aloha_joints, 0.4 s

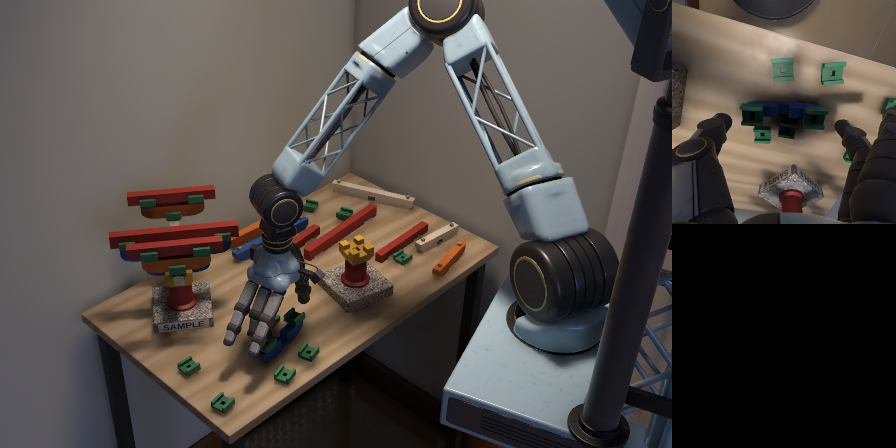R joints 40 47 51 123 -59 41 -31, 595 13 80, 0 0 -100, 11 99 0, 143, tips 0 -84 176, 30 124 157, 0 82 178, -30 125 157. Torso joints 469. Camera -102 1186 1226, 36 -74 -56, -89 -45 1
[0.693, 0.812, 0.888, 2.143, -1.034, 0.713, -0.541, 0.94, 0.000, -0.084, 0.176, 0.030, 0.124, 0.157, 0.000, 0.082, 0.178, -0.030, 0.125, 0.157, 0.469]

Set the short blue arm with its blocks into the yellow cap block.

[0.657, 0.841, 0.834, 2.139, -1.077, 0.676, -0.495, 0.94, 0.000, -0.084, 0.176, 0.030, 0.124, 0.157, 0.000, 0.082, 0.179, -0.030, 0.124, 0.157, 0.469]
